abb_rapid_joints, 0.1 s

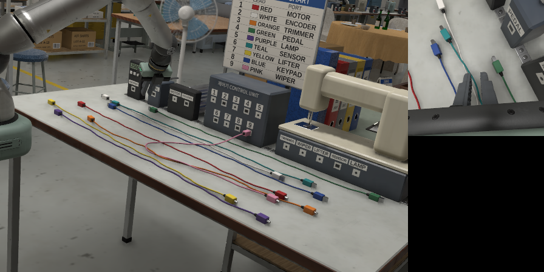R joints 23 53 30 82 7 41 -79, 684 65 888, 17 46 -87, 94 -34 0, 14. Torso joints 515. Base. Camera -611 -1223 1364, 75 58 -32, 64 -75 14
MoveAbsJ [22.6,52.6,30.5,82.1,6.9,41.4,-79.5], vmax, fine, tool0;
g_MoveTo 13.7;
Set_torso [515.2];
Set_base [0.0,0.0,0.0];

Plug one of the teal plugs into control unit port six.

MoveAbsJ [19.0,54.2,32.4,80.1,4.8,44.3,-82.3], vmax, fine, tool0;
